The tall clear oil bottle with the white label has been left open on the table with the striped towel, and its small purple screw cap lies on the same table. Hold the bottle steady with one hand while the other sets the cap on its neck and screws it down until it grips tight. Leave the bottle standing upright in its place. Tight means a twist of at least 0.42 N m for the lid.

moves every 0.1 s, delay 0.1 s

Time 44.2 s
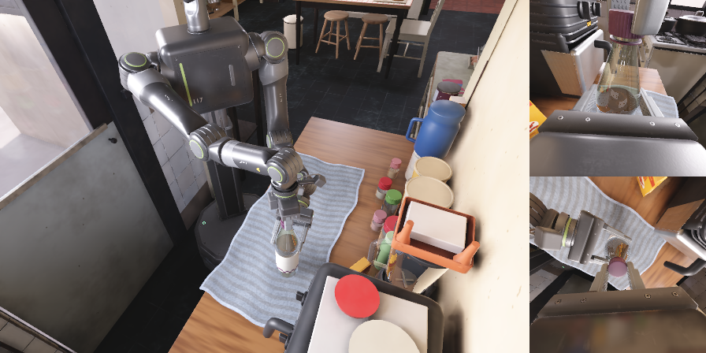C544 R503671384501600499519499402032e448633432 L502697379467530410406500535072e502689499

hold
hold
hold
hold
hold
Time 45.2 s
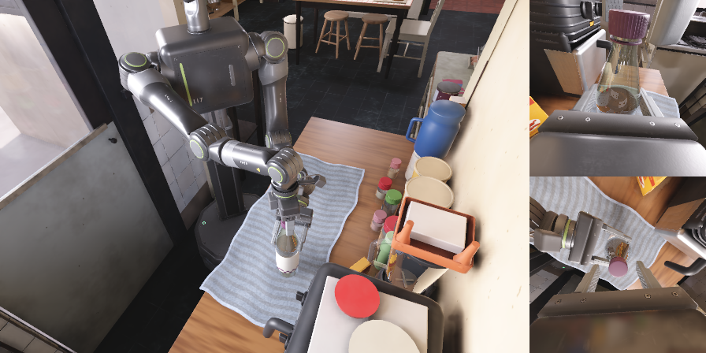C544 R503671384501600500518499402066e449633432 L502697379469530410405499532072e501689500

R491484496
R484484489 L500497502500499500500
R475489481 L502494502500496500500
R468494475 L508492506500493500500
R465496472 L516489513499489500500
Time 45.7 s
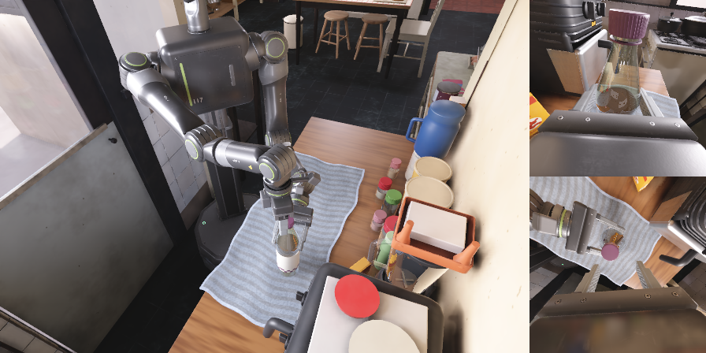C544 R497665378501600499518499402066e445631428 L503696379471530409405499530072e500689500

R469497477 L526490522499485500500
R478498485 L535493529499484500500
R488498493 L542495530499483500500
L547497528499483500500
L549497524499483500500
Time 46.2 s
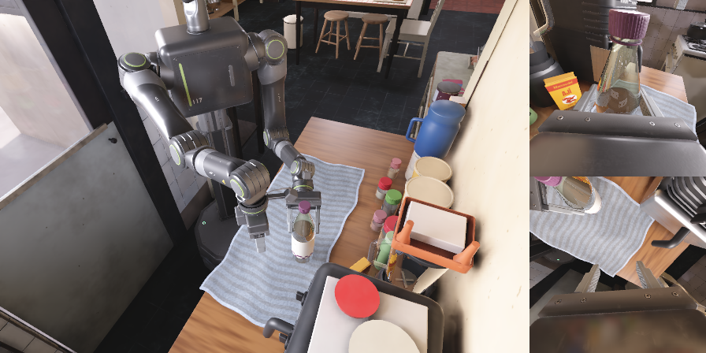C544 R484664367501600500518500402066e437629421 L519694391497530405400499503072e499693512

L551498520500483500500
L552497515500482500500
L553496511499482500500
L551497504499484500500
L547499496500487499500
